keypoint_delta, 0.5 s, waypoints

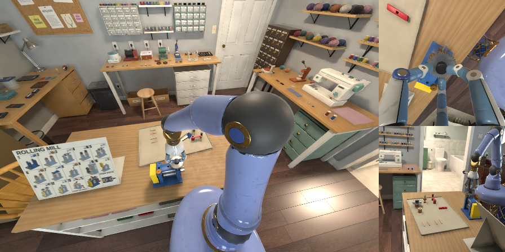R -68 585 334, 0 100 -1, 19 -1 -98, 29, tips 0 -29 147, 16 10 147, -17 10 146. Base. Camera 784, 0 72 70, 100 0 0

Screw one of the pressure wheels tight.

R500500500498500510502500490t500501500i508504500m492505501 B500500500
